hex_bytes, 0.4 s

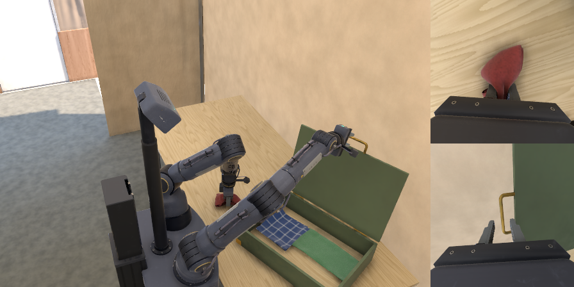R 521 876 1233, 65 41 64, -29 91 -29, 34. L 65 1373 1392, 0 100 0, -7 0 -100, 17. Base. Camera 1387, 0 59 81, 100 0 0

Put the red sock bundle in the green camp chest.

800800800800800800B1881F80A4A7800800800E2C800800800
